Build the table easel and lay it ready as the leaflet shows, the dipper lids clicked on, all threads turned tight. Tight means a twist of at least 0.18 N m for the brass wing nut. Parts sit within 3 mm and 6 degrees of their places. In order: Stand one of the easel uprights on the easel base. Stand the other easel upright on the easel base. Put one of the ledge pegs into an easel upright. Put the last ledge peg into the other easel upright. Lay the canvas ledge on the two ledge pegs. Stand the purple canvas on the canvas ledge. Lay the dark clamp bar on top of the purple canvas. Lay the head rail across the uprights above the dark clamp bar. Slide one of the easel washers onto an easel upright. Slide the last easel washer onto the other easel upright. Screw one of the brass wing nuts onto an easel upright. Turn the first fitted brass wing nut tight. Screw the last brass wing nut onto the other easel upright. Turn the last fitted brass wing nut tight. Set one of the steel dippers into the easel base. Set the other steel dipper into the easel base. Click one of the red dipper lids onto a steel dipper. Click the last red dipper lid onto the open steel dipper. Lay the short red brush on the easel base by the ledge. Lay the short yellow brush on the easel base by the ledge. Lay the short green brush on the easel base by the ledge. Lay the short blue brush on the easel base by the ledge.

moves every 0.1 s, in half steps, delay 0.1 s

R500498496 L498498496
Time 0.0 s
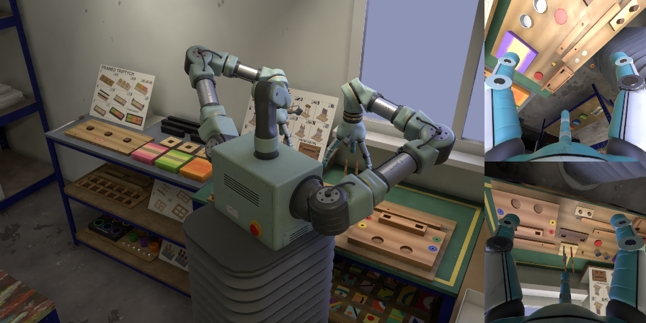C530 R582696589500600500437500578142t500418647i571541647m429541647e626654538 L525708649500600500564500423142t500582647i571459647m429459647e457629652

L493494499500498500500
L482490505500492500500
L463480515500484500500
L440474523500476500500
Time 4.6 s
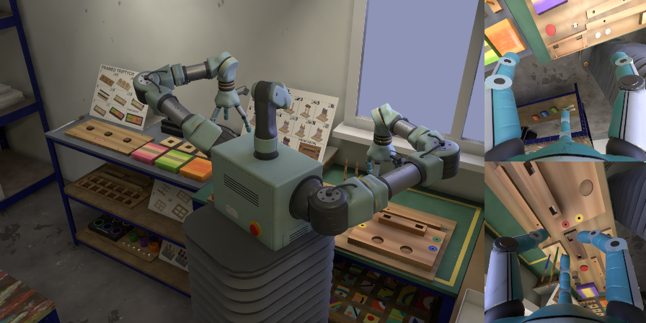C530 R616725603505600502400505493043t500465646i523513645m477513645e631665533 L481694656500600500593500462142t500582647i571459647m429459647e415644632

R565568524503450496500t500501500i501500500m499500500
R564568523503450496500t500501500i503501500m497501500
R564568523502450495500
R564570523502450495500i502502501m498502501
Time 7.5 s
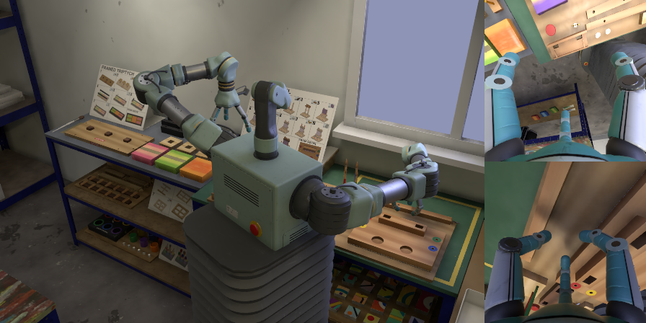C530 R647764615506599509446511416050t500467646i528517647m472517647e624688544 L481694656500600500593500462142t500582647i571459647m429459647e415644632

R508478477500502500500
R519464458500504500500
R528452442500506500500
R539440420500508500500
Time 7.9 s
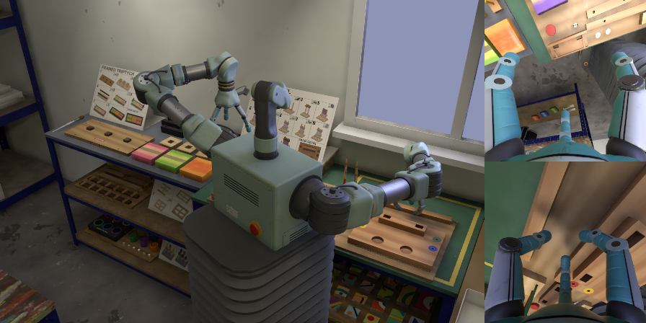C530 R649760612506599509445511417050t500467646i528517647m472517647e628685538 L481694656500600500593500462142t500582647i571459647m429459647e415644632

R548434402500510500500
R557434390500510500500
R563438383501512502500
R567448379501512502500
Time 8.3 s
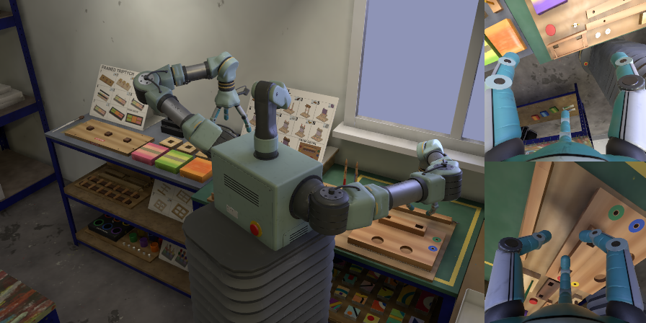C530 R657750596507599509441511420050t500467646i528517647m472517647e636677522 L481694656500600500593500462142t500582647i571459647m429459647e415644632

R571456377501512502500
R574468375498510501500
R576478374498510501500
R577490376498512501500
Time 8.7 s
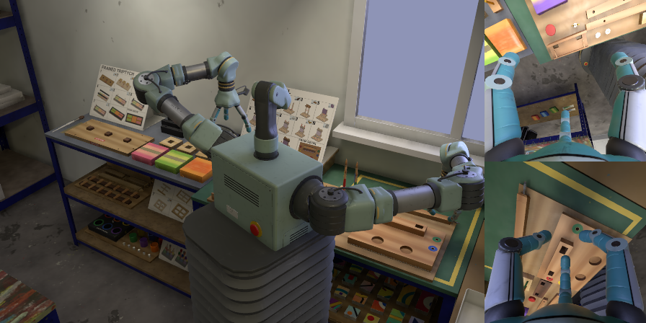C530 R669744577507599508436511424050t500467646i528517647m472517647e640673504 L481694656500600500593500462142t500582647i571459647m429459647e415644632

R577498380500512500500
R572506392500512500500
R562512408500510500500
R547512430
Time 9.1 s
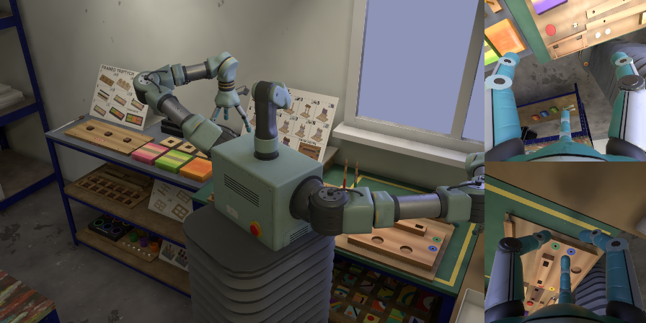C530 R681744558507599508431511429050t500467646i528517647m472517647e641674492 L481694656500600500593500462142t500582647i571459647m429459647e415645632

R532510449500506500500
R516506471
R508502485
hold
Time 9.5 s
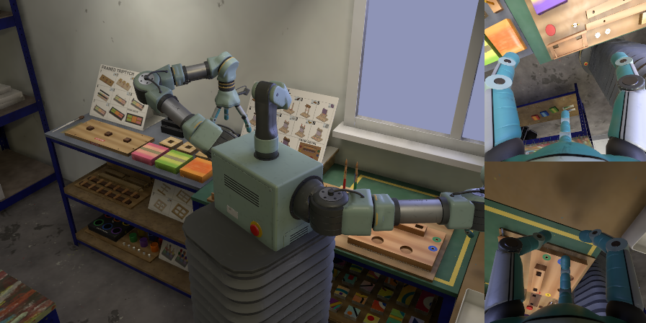C530 R686746550507599508429510431050t500467646i528517647m472517647e641675489 L481694656500600500593500462142t500582647i571459647m429459647e415645632

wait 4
R497498499
hold
hold
B500502504
B500508516
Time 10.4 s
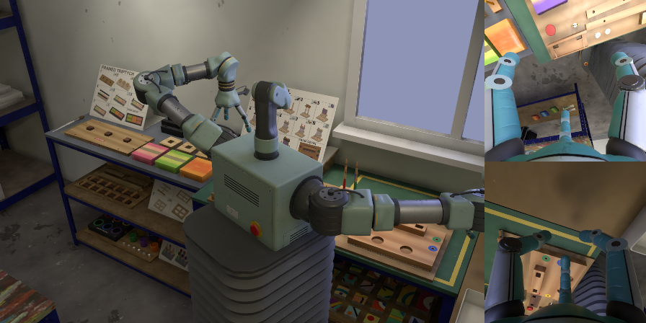C530 R686746550507599508428510431050t500467646i528517647m472517647e641675490 L481694656500600500593500462142t500582647i571459647m429459647e415644632

B500515533
R494494506 B500523549
B499528561
B499532567
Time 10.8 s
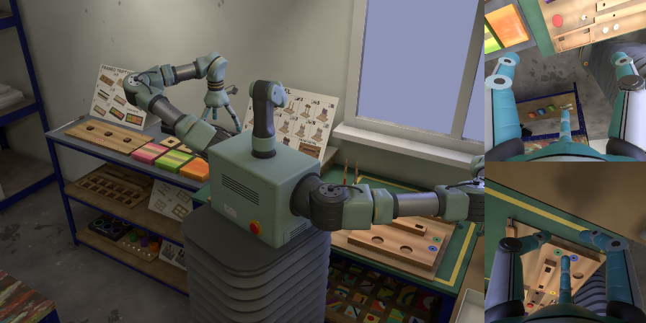C530 R679746574506599509436510424050t500467646i528517647m472517647e639675514 L464693657500600500596500473142t500582647i571459647m429459647e396645625

B499532568
B499529563
B499524552
B500517538
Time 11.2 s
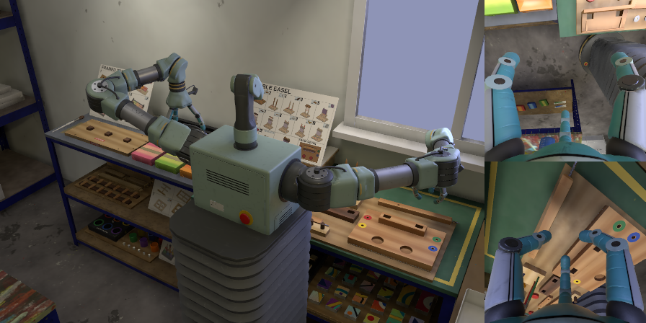C530 R657745616505599509452510413050t500467646i528517647m472517647e631675547 L429694657501600500600499492142t500582647i571459647m429459647e372645612

L507494492 B500509520
hold
hold
hold
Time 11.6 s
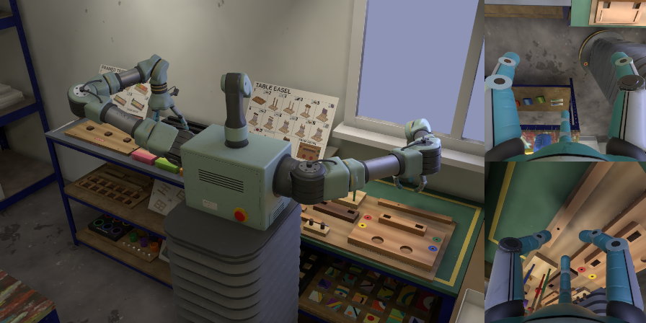C530 R650746626504599509457510410050t500467646i528517647m472517647e629675553 L421694654500600500600500497142t500582647i571459647m429459647e368644610

hold
hold
hold
hold
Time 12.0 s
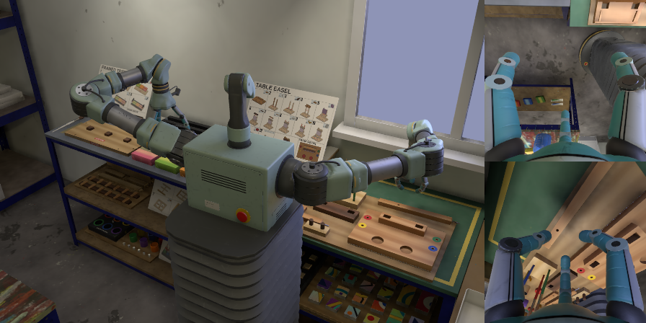C530 R651746626504599510457510411050t500467646i528517647m472517647e629675553 L422694654500600500600500497142t500582647i571459647m429459647e368644610

hold
R503500496
R510506493500502500500
R517518489
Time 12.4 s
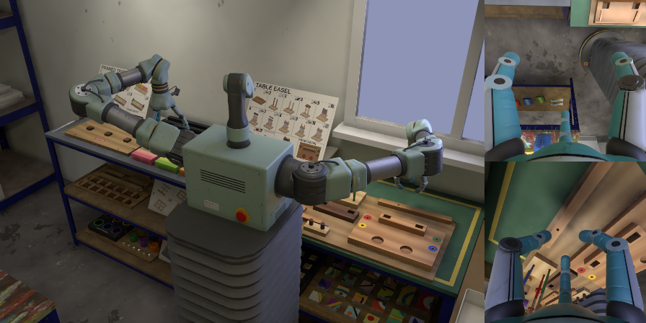C530 R651746626504599510457510411050t500467646i528517647m472517647e629675553 L422693654500600500600500497142t500582647i571459647m429459647e368644610

R526536484500506500500
R534554482500508500500
R536568483500510500500
R535574486500510500500
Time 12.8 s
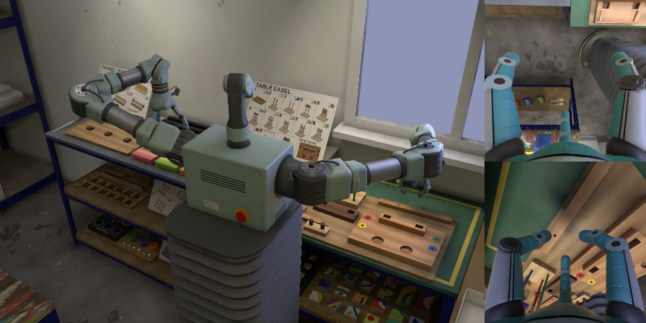C530 R655752624504599509454510412050t500467646i528517647m472517647e629680554 L422694654500600500600500497142t500582647i571459647m429459647e368644610

R525566491502508499500
R516550496502506499500
R506528499
R502512499
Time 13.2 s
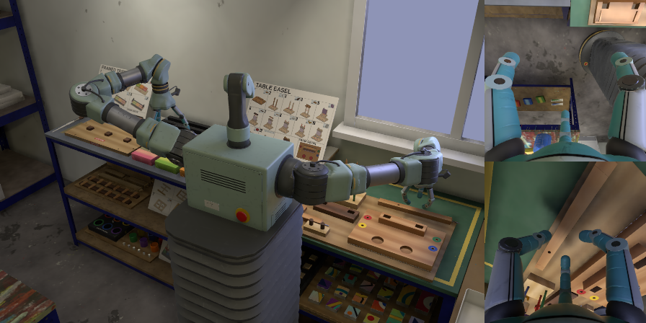C530 R659763623505599509450510414050t500467646i528517647m472517647e628686555 L422694654500600500600500497142t500582647i571459647m429459647e368644610

hold
hold
hold
R499506498
R499514498
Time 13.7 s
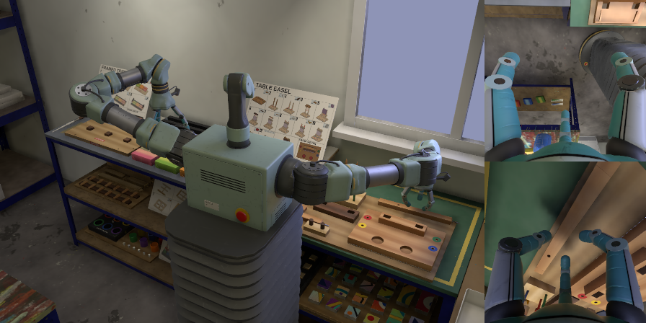C530 R660764623505599509449511414050t500467646i528517647m472517647e627686556 L422693654500600500600500497142t500582647i571459647m429459647e368644610

R499528498499502498500
R499538498
R499540498
R499538498500500500500
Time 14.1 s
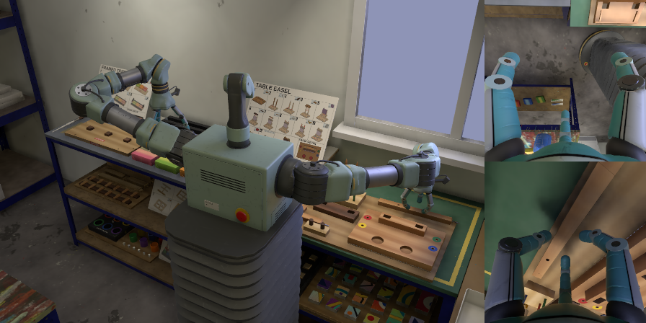C530 R660769623506599509449510415050t500467646i528517647m472517647e626689557 L422694654500600500600500497142t500582647i571459647m429459647e368644610

R499526498
R500516496
R498508496
hold
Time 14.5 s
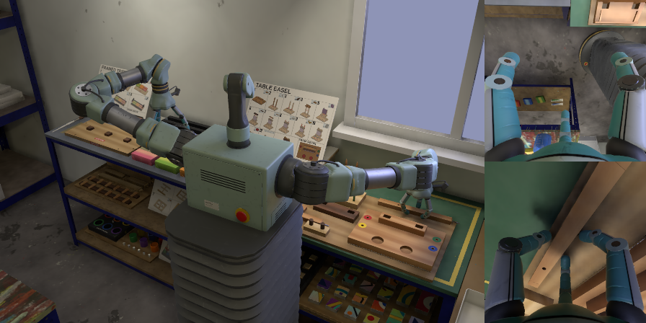C530 R660774623505599509449510415050t500467646i528517647m472517647e626692558 L422694654500600500600500497142t500582647i571459647m429459647e368644610

R499498498
Rt500503500i496498500m503498500
Rt500504500i496497500m504497500
Rt500504500i496497500m504497500
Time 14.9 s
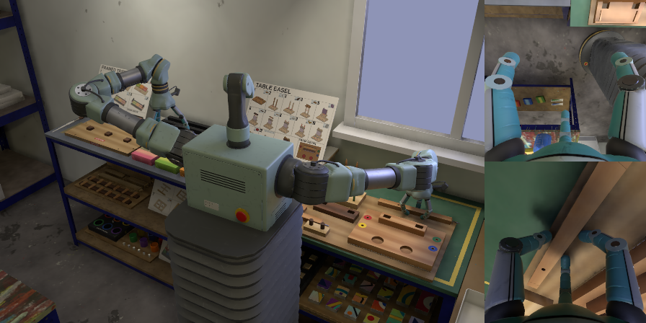C530 R659774623505599509449510415045t500469646i526515647m473516647e626692558 L422694654500600500600500497142t500582647i571459647m429459647e368644610

Rt500504500i496497500m504497500
Rt500504500i496497500m504497500
Rt500499500i495498500m504497500
Ri495498500m505498500
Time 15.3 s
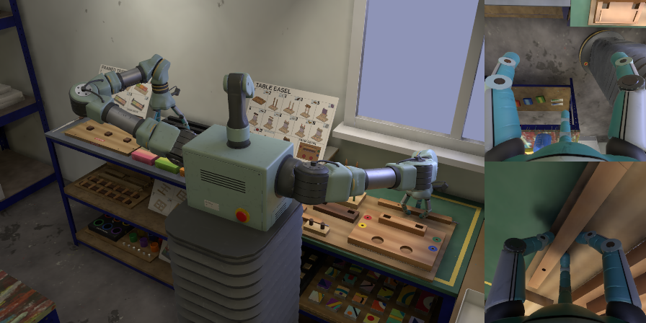C530 R660774623506599509449510415036t500472647i522513647m478513647e626692558 L422694654500600500600500497142t500582647i571459647m429459647e368644610

Ri495497500m505497500
Ri495497500m505497500
Ri495496499m505497499
R499498498i495496499m505497499
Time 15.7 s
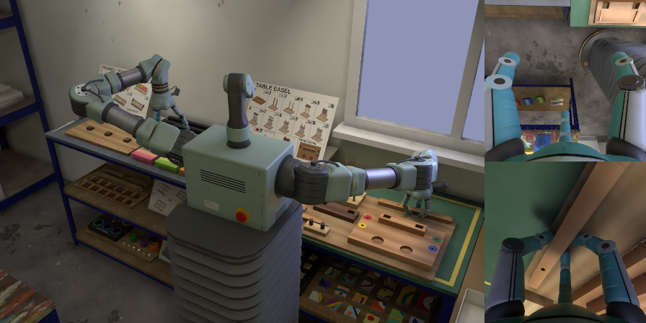C530 R660774623506599509449510415030t500470646i516510647m483510647e626692558 L422694654500600500600500497142t500582647i571459647m429459647e368644610

Ri495496499m505497499
Ri500499500m504497500
Rm504497500
Rm504497500
Rt500501500m505496500
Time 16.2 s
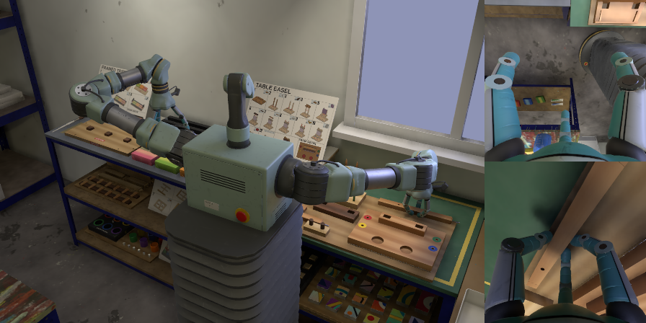C530 R659774623505599509449510415026t500469647i515509647m488508648e626692558 L422694654500600500600500497142t500582647i571459647m429459647e368644610

Rm505495499
Rt500501500m506495499
Rm507495499
Rm506495499
Rt500508498i492495496m509493494
